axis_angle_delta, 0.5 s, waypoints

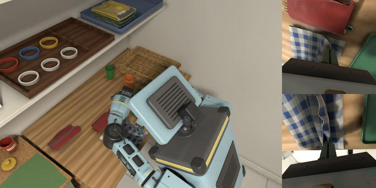R 383 -34 841, 0 30 -95, -1 -95 -30, 3. L 534 -39 837, 0 29 -96, 0 -96 -29, 2. Base. Camera 91 515 1867, 34 -58 -74, -82 -56 7

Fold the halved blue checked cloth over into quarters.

right position: 0.0 -1.1 -1.4; rotation: 1.00 0.04 -0.01 4.6; gripper: 0.5
left position: 0.0 -1.0 -1.3; rotation: 1.00 0.05 0.00 4.5; gripper: 0.0
base: 0.0 0.0 0.0
